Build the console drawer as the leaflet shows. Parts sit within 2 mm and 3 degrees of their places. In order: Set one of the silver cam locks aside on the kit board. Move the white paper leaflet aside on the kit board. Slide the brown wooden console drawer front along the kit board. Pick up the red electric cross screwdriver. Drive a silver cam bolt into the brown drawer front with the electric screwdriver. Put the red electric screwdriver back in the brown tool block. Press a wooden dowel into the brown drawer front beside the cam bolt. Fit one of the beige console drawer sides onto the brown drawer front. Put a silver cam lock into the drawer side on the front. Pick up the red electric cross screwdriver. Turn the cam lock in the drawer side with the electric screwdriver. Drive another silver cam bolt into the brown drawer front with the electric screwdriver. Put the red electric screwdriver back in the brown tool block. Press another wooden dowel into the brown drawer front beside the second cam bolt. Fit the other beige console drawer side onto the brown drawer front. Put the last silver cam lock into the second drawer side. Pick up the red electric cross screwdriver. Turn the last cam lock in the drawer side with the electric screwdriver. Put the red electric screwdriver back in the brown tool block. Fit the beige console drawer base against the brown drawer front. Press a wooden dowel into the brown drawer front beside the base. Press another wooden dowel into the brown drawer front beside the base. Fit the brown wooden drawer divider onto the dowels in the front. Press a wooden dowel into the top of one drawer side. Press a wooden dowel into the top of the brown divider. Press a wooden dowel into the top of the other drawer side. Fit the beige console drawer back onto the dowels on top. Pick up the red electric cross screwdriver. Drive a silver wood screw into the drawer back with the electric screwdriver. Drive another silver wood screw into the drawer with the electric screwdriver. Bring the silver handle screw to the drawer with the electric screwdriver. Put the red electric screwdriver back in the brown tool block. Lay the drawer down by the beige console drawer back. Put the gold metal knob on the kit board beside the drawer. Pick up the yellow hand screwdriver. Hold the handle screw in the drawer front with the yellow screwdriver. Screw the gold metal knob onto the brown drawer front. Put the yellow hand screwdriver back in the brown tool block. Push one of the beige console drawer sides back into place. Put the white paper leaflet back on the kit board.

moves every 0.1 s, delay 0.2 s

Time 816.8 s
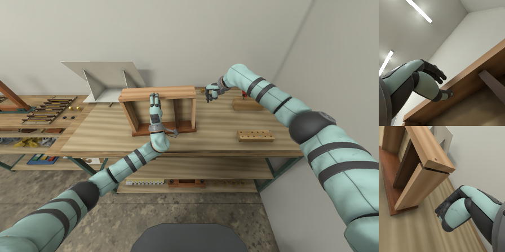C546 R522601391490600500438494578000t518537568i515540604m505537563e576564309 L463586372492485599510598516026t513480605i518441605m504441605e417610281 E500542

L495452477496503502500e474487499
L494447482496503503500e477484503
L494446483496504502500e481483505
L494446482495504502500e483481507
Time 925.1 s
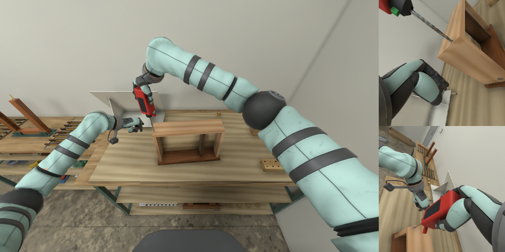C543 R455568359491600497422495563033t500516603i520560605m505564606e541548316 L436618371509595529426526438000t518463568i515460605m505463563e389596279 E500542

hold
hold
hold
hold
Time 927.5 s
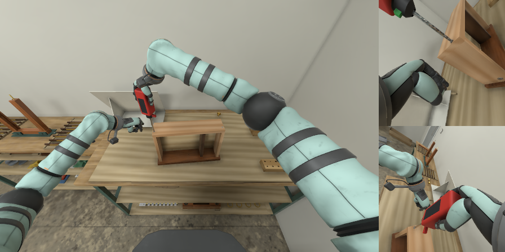C543 R456569358491600497422495563033t500516603i520560605m505565606e541548316 L436618371509595529426526438000t518463568i515460605m505463563e389596279 E500542

hold
hold
hold
hold
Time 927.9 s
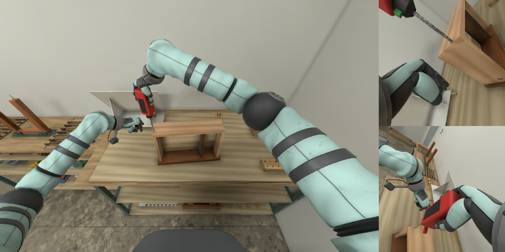C543 R456569358491600497422495563033t500516603i520560605m505565606e542548316 L436618371509595529426526438000t518463568i515460605m505463563e389596279 E500542

hold
hold
hold
hold
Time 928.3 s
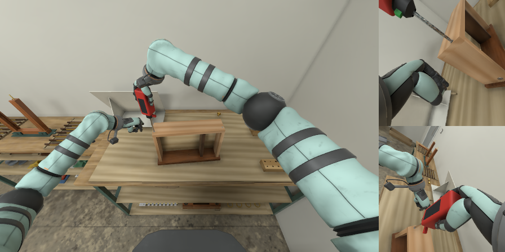C543 R456569358491600497422495563033t500516603i520560605m505565606e542548316 L436618371509595529426526438000t518463568i515460605m505463563e389596279 E500542

hold
hold
hold
hold
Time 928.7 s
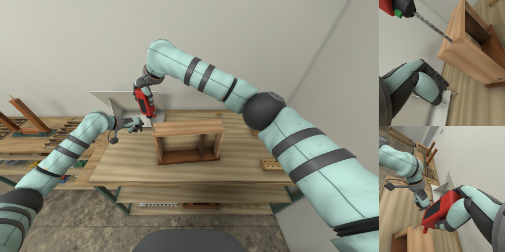C543 R456569358491600497422495563033t500516603i520560605m505565606e542548316 L436618370509595529426526438000t518463568i515460605m505463563e389596279 E500542

hold
hold
hold
hold
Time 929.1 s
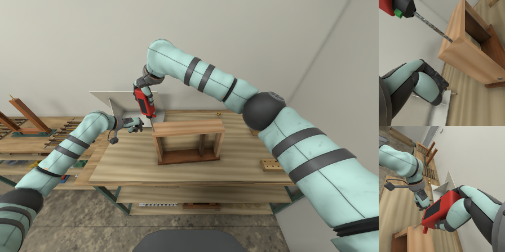C543 R456569358491600497422495563033t500516603i520560605m505565606e542548316 L436618370509595529426526438000t518463568i515460605m505463563e389596279 E500542

hold
hold
hold
hold
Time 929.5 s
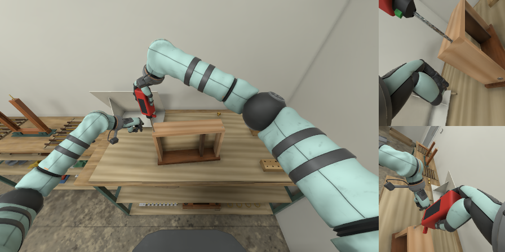C543 R456569358491600497422495563033t500516603i520560605m505565606e542548316 L436618370509595529426526438000t518463568i515460605m505463563e389596279 E500542

hold
hold
hold
R501507501
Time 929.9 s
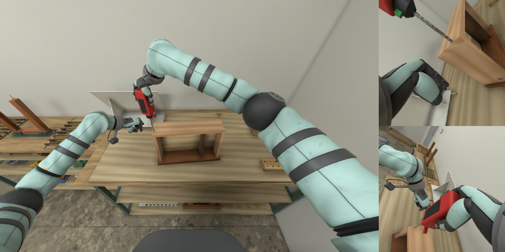C543 R456569358491600497422495563033t500516603i520560605m505565606e542548316 L436618370509595529426526438000t518463568i515460605m505463563e389596279 E500542

R501508501
hold
hold
hold
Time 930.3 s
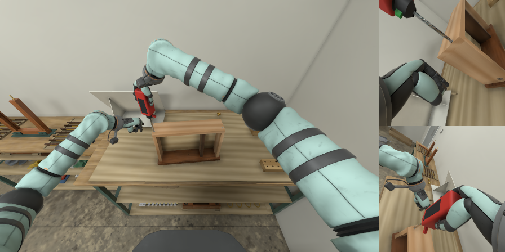C543 R455570358491600497422495563033t500516603i520560605m505565606e541549316 L436618371509595529426526438000t518463568i515460605m505463563e389596279 E500542

R502509501
hold
hold
R501508502
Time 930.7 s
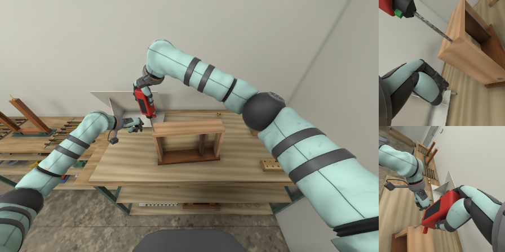C543 R455570358491600497422495563033t500516603i520560605m505565606e542549316 L436618371509595529426526438000t518463568i515460605m505463563e389597279 E500542

hold
hold
R502509501
hold
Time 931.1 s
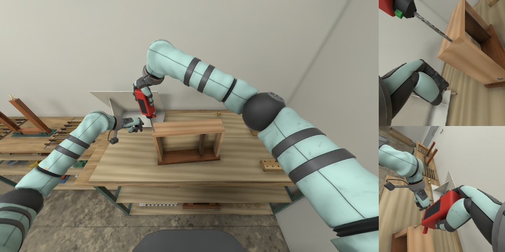C543 R455570359491600497422495563033t500516603i520560605m505565606e541549316 L436618371509595529426526438000t518463568i515460605m505463563e389597279 E500542

hold
hold
hold
R502501502
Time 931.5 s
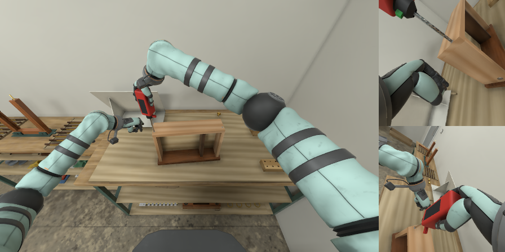C543 R455570358491600497422495562033t499517603i521560605m505565606e541549316 L436618371509595529426526438000t518463568i515460605m505463563e389597279 E500542

R502493502
R501484501
R503477497
R516478492501501500500
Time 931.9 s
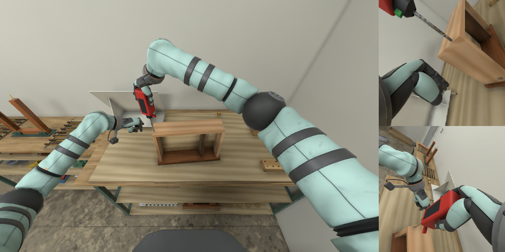C543 R456569358492600496422496563034t502516603i520560605m505564606e541548315 L437618370509595529426526438000t518463568i515460605m505463563e389596278 E500542

R530483488501502500500
R540493487
R545501487500502500500
R546505488499502500500
